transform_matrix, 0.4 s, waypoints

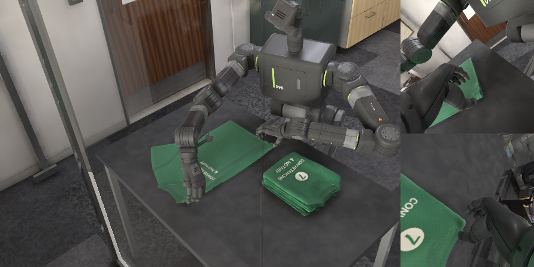R 718 -118 54, 11 -38 -92, 36 87 -32, 51, tips 15 14 125, 21 80 126, 4 79 125, -13 80 122, -28 82 109. L 316 11 54, -11 -30 -95, 29 90 -32, 50, tips 15 -14 124, 21 -79 125, 4 -80 125, -13 -80 122, -28 -82 109. Base. Camera 1547 562 1152, -64 -47 -62, -53 84 -9
right matrix: -0.925 0.364 0.111 0.718 0.299 0.875 -0.381 -0.118 -0.236 -0.319 -0.918 0.054; gripper: 0.051; thumb: 0.015 0.014 0.125; index: 0.021 0.080 0.126; middle: 0.004 0.079 0.125; ring: -0.013 0.080 0.122; little: -0.028 0.082 0.109
left matrix: -0.950 0.294 -0.108 0.316 0.313 0.901 -0.299 0.011 0.009 -0.317 -0.948 0.054; gripper: 0.050; thumb: 0.015 -0.014 0.124; index: 0.021 -0.079 0.125; middle: 0.004 -0.080 0.125; ring: -0.013 -0.080 0.122; little: -0.028 -0.082 0.109
base: 0.000 0.000 0.000

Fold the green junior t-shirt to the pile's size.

right matrix: -0.926 0.337 0.170 0.712 0.301 0.931 -0.207 -0.138 -0.228 -0.141 -0.963 0.100; thumb: 0.015 0.014 0.124; index: 0.022 0.080 0.126; middle: 0.004 0.080 0.125; ring: -0.012 0.080 0.121; little: -0.027 0.081 0.109
left matrix: -0.950 0.306 -0.053 0.309 0.311 0.941 -0.131 -0.008 0.010 -0.141 -0.990 0.100; gripper: 0.051; ring: -0.012 -0.079 0.121; little: -0.027 -0.082 0.109
